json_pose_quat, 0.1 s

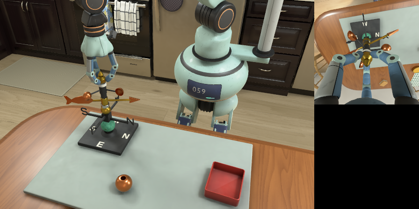R 396 -285 265, 1 0 -100, 60 80 1, 21, tips 0 -18 146, 16 10 146, -16 9 146. Base. Camera 1069 143 720, -76 -27 -59, -33 94 -1
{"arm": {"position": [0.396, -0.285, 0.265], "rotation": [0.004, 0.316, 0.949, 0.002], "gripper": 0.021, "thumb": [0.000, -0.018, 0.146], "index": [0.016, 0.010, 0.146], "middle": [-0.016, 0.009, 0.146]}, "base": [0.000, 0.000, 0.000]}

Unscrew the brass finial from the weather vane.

{"arm": {"position": [0.396, -0.285, 0.266], "rotation": [0.006, 0.086, 0.996, 0.000], "gripper": 0.006, "thumb": [0.000, -0.004, 0.139], "index": [-0.003, -0.001, 0.135], "middle": [0.002, 0.000, 0.135]}}
